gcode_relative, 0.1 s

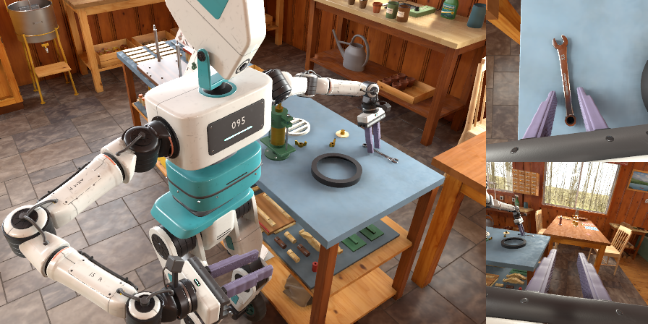R 443 -219 337, 16 98 -14, 99 -16 0, 40. L 153 781 15, 28 -1 -96, -3 -100 0, 40. Base. Camera 852 -651 1037, -59 56 -59, 69 72 -1

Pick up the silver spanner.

T2 G91 G1 X0.0 Y0.0 Z0.0 A0.0 B0.0 C0.0 S0.0
